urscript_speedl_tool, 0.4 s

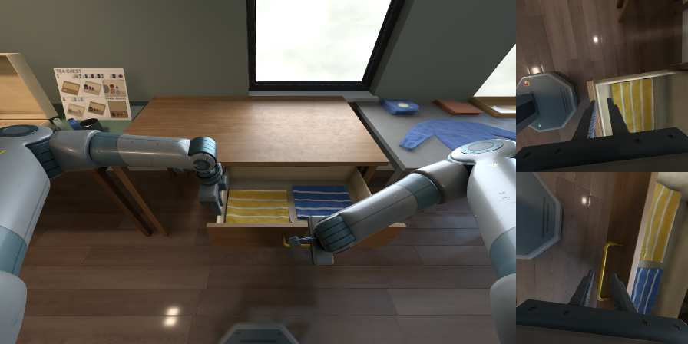R 175 662 296, 0 95 32, 0 -32 95, 38. L -138 574 389, 0 100 5, 0 -5 100, 26. Base. Head 0 45. Camera 1414, 0 71 70, 100 0 0

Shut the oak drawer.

speedl(in_tool([0.000, -0.002, 0.083, -0.04, 0.00, 0.00]), a=5) # right
rq_move(180) # right
speedl(in_tool([0.000, 0.000, 0.000, 0.00, 0.00, 0.00]), a=5) # left
rq_move(204) # left
set_base([0.000, 0.000, 0.000])
set_head([0.00, 0.00])
